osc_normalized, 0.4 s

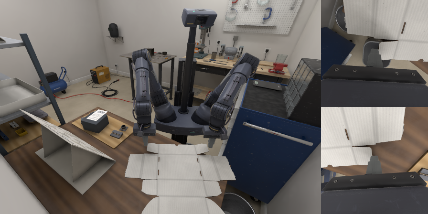R 438 -235 55, 0 1 -100, 7 -100 -1, 0. L 414 118 48, 0 0 -100, 7 -100 0, 0. Base. Camera 986 -113 640, -84 -7 -53, -9 100 1

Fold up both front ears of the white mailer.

[0.008, -0.062, -0.170, 0.000, 0.000, 0.000, 1.00, -0.003, 0.051, -0.169, 0.000, 0.000, 0.000, 1.00, 0.000, 0.000, 0.000]
